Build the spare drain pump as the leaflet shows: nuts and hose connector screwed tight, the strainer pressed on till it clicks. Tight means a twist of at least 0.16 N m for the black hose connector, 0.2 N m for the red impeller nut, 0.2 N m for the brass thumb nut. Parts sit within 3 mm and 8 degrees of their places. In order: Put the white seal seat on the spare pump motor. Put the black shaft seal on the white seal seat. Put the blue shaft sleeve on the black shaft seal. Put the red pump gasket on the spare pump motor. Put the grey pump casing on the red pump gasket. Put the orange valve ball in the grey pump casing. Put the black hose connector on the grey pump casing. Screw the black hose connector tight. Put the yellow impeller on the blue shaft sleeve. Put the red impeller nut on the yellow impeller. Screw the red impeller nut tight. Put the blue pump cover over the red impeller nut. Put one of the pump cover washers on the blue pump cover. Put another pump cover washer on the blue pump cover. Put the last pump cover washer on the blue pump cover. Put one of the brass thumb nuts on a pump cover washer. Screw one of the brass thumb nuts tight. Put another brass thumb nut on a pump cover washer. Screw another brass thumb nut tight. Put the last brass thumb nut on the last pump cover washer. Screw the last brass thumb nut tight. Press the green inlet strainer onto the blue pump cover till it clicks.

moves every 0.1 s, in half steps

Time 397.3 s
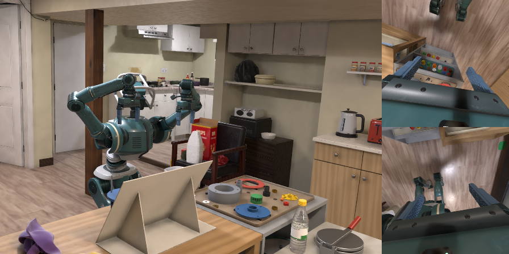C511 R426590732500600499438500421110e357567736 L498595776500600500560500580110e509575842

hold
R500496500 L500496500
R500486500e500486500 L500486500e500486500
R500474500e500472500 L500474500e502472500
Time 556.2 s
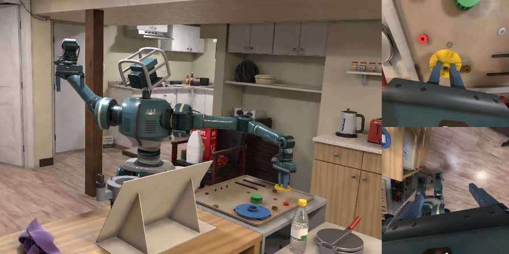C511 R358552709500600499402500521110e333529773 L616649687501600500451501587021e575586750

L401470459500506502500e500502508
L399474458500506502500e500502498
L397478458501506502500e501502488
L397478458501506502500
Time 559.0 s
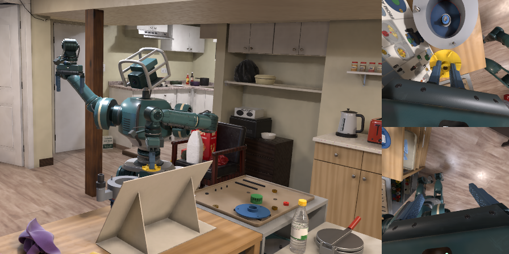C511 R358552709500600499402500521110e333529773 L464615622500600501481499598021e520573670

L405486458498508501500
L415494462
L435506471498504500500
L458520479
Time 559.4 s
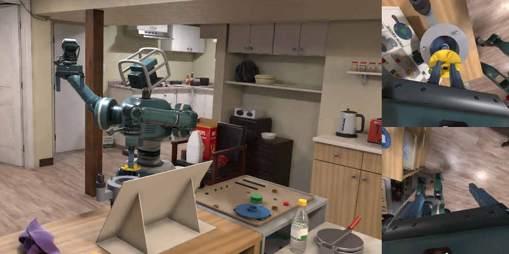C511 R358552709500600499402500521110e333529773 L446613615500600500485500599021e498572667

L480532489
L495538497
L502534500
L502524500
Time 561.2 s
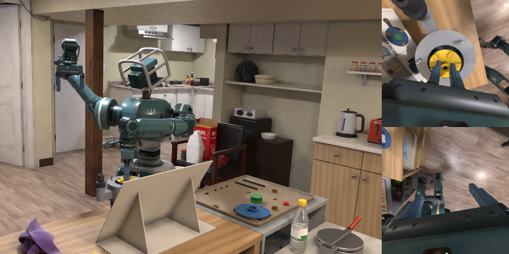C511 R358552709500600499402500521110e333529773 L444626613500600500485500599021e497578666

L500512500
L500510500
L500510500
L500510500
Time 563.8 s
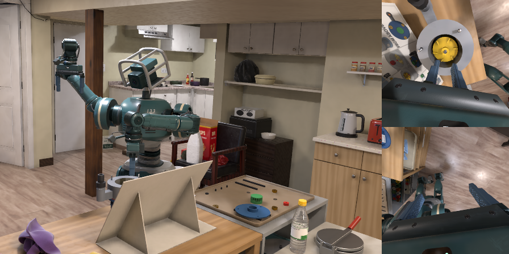C511 R358552709500600499402500521110e333529773 L450618616500600500484500599029e505575667

L585472540502474500500
L596490545500466500500
L599504548500464500507
L601514548502466500500
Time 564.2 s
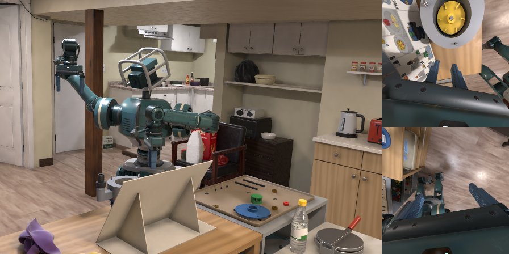C511 R358552709500600499402500521110e333529773 L470615625500600499462501593031e527574672

L601520548502468500500
L601524548502470500500
L602526546502472500500
L602526546502472499500
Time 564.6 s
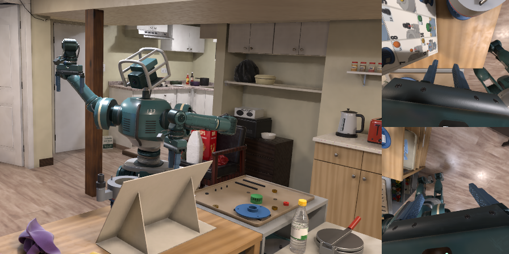C511 R358552709500600499402500521110e333529773 L492619635499600499443500582036e548578684

L600524546502472499500
L602524544502472500500
L603524540502472500500
L604524538502470500500
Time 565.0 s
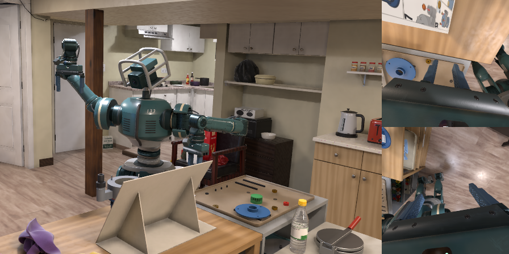C511 R358552709500600499402500521110e333529773 L514625645499600500427499568036e563582701

L605524534500470498500
L605524533500472498500
L606524531500472500500
L609524527500472500500
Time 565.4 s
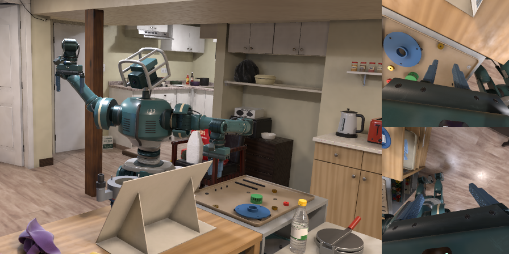C511 R358552709500600499402500521110e333529773 L536630652499600500414499551036e571585718

L609524525500472500500
L608524523500472500500
L608524521500472498500
Re500500502 L609524519500472498500e505506536
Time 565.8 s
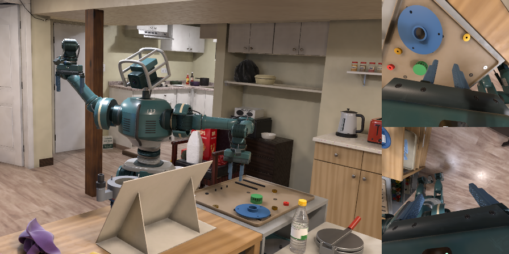C511 R358552709500600499402500521110e333529773 L560635658499600500405499531036e574585731

L609524517500472500500e503508528
L610522515500472500500
L609524517500472498500
L607522517500472498500
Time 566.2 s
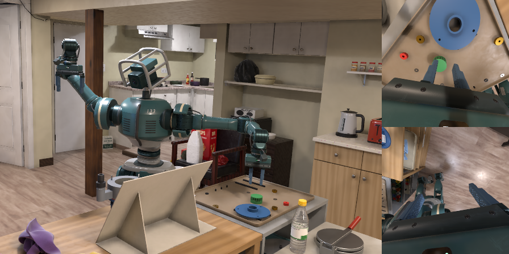C511 R358552709500600499402500521110e333529773 L583640661499600500401499511036e575586736

L609524517500472500500
L610526515500470500500
L603530516500470498500
L594532513499472498500
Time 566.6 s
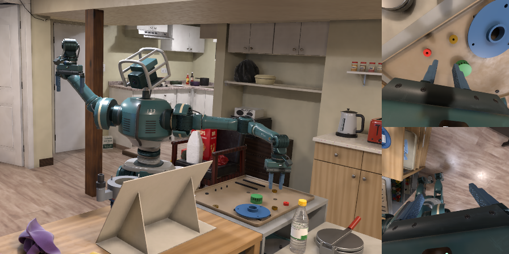C511 R358552709500600499402500521110e333529773 L606646665499600500401499489036e575585733

L574534510499480498500
L548540506
L524542502
L510542500
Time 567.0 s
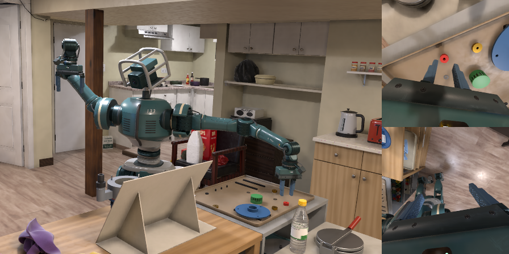C511 R358552709500600499402500521110e333529773 L618654667499600500402499480036e573586726

L502534500500500500500
L499524498
L499514498
hold
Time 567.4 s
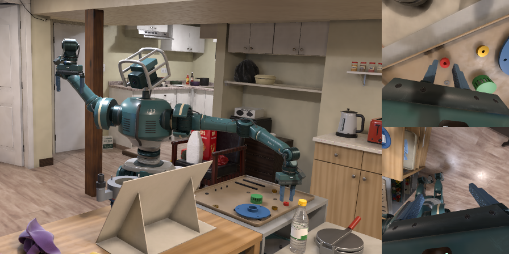C511 R358552709500600499402500521110e333529773 L618660667499600500402499480036e573587724

hold
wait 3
L501502502
L501504502
L501508502
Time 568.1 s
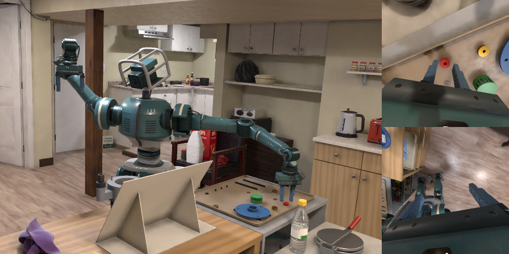C511 R358552709500600499402500521110e333529773 L618660667499600500402499480036e573587724

L500510500
L500512500
L500512500
L500510500
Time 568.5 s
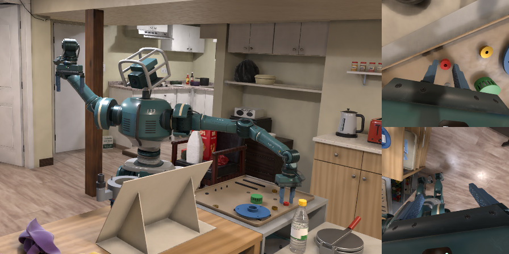C511 R358552709500600499402500521110e333529773 L618662668500600500402499480036e573587724

L500510500
L500512500
L500512500
L500512500
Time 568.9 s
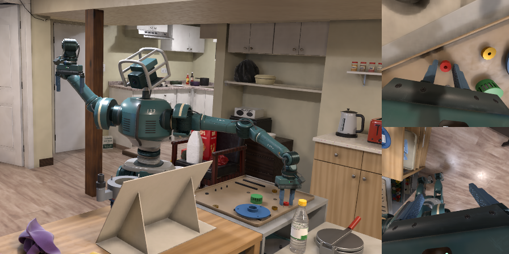C511 R358552709500600499402500521110e333529773 L619664668500600499402500480036e573588723

L500500500
hold
hold
hold
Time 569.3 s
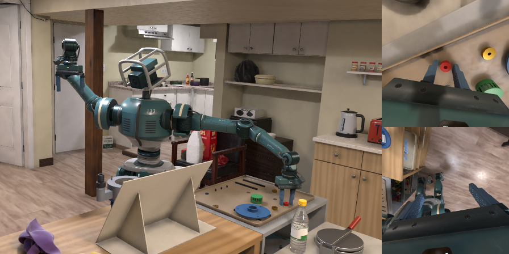C511 R358552709500600499402500521110e333529773 L619664668500600500402500480036e573588723

hold
hold
L500500500500500500483
hold
hold
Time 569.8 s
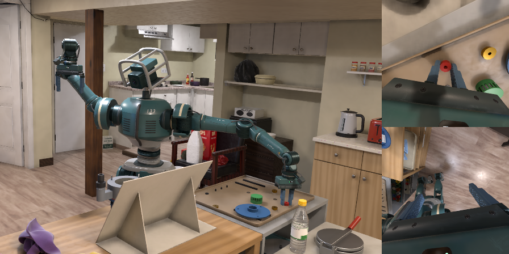C511 R358552709500600499402500521110e333529773 L619664668500600500402500480025e573588723

hold
hold
L500500500500500500493
L500500500500500500504
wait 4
L492476498
L480452497
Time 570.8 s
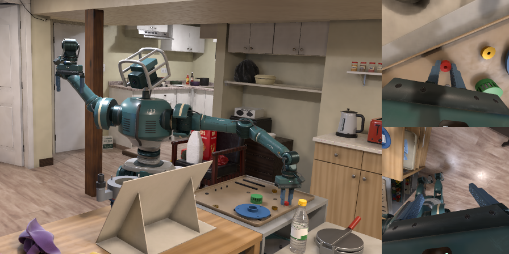C511 R358552709500600500402500521110e333529773 L618663667500600500402500480024e573587724

L456438493500494500500
L431438489500486500500
L411448486500476500500
L399458483501470502500
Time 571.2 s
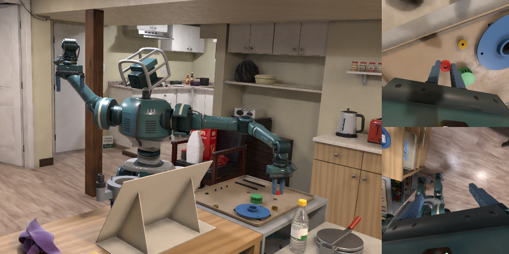C511 R358552709500600500402500521110e333529773 L605650665501600499404500470024e575585734

L393468483501470502500
L389474483501472502500
L389478483500472502500
L389478483501472502500
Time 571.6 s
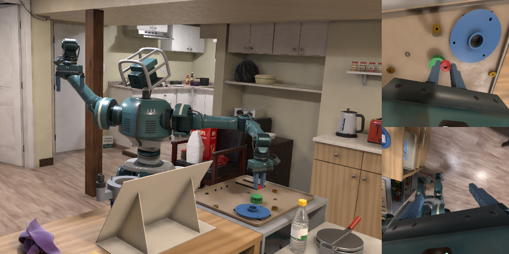C511 R358552709500600500402500521110e333529773 L582644661501600499413500451024e575584736

L389478483501472502500
L389478483501472502500
L389478481500472502500
L392478479501474502500
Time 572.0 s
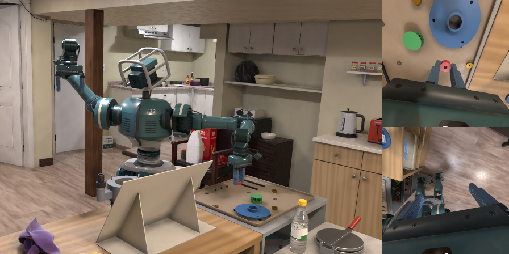C511 R358552709500600499402500521110e333529773 L558639657500600499425500434024e574584731

L392478477501474502500
L391478475500472502500
L393478473500472500500
Re500500500 L394478471502472500500e472498423
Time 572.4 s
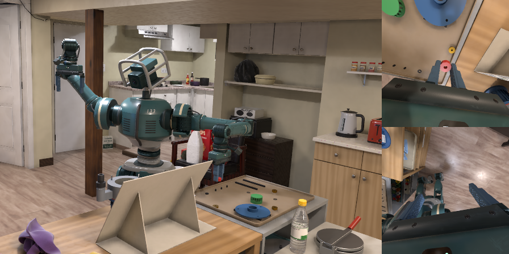C511 R358552709500600499402500521110e333529773 L535634652500600500440500420024e571586717

L395478467501472502500
L397476466500472502500
L398478464500474500500
L397476460500474500500
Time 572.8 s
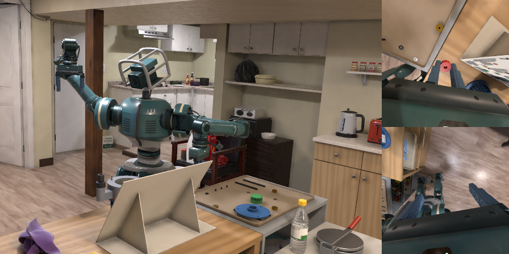C511 R358552709500600499402500521110e333529773 L513629645500600500457500410024e562585700

L397476458500472500500
L398478456500472502500
L400478454500472502500
L400476454500474500500
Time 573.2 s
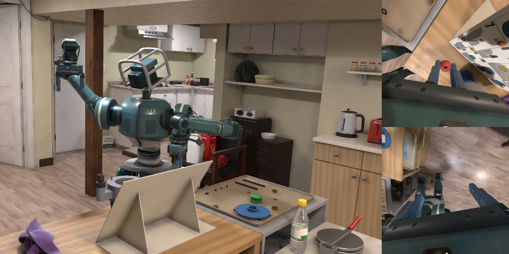C511 R358552709500600499402500521110e333529773 L491624635500600500477500403024e546583683

L400476454500484500500e410476440
L401478452498492500500
L403478453498494501500
L404478455498492501500
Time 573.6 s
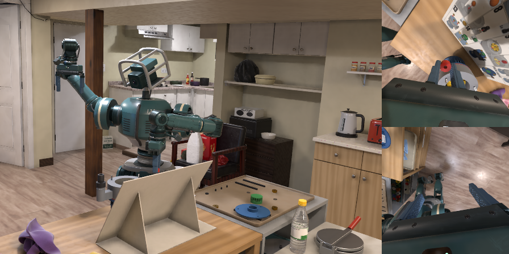C511 R358552709500600499402500521110e333529773 L469619625500600500486500401024e526578671

L410482457500480500500
L419488461500468500500
L430492466498464501500
L439498470498468501500
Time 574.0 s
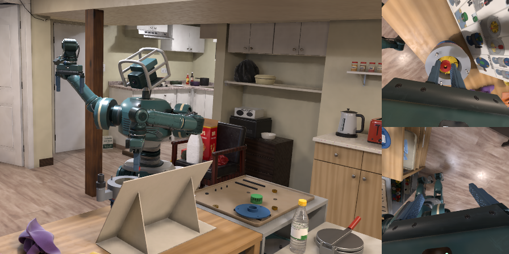C511 R358552709500600499402500521110e333529773 L451616617500600500506500400024e505576667

L452508476500474500500
L467518484500482500500
L484532492498490500500
L495538497
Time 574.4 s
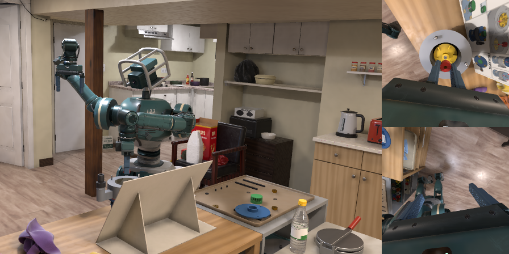C511 R358552709500600499402500521110e333529773 L443620613500600500520500402024e495577666

L500534498
L500524500
L500518500
L502516500
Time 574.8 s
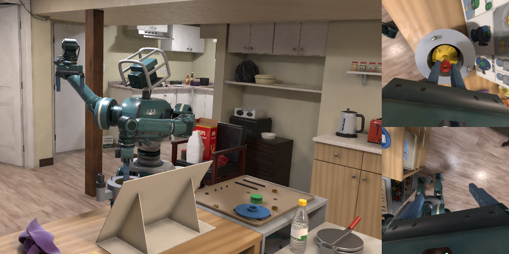C511 R358552709500600499402500521110e333529773 L443625613500600500520499402024e496579666

hold
hold
hold
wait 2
L498502500
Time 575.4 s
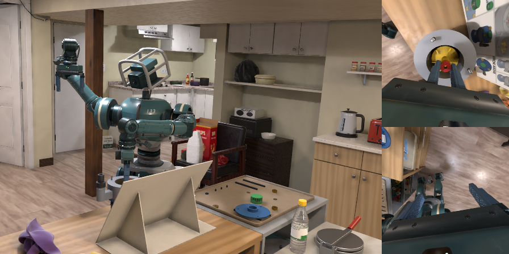C511 R358552709500600499402500521110e333529773 L444627613500600500520500402024e496580666

L498504500
L500508500
L500508500
L500508500
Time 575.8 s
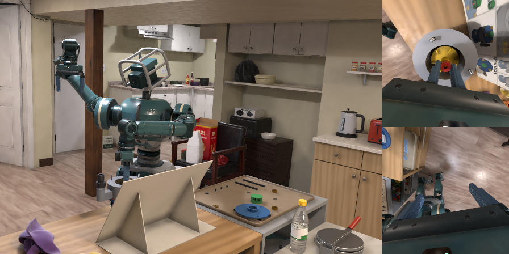C511 R358552709500600499402500521110e333529773 L443628613500600500520499402024e496581666

L500508500
L500508500
L500510500
hold
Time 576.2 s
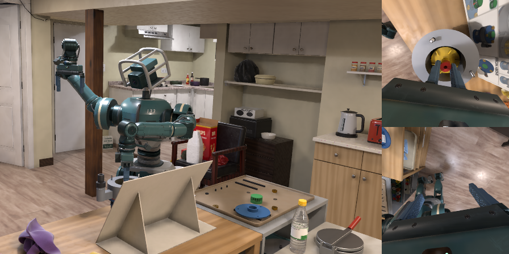C511 R358552709500600499402500521110e333529773 L443630613501600500520500402024e496582666

hold
L500504500500544502500
L498504500500588502500
L499504498500604500500
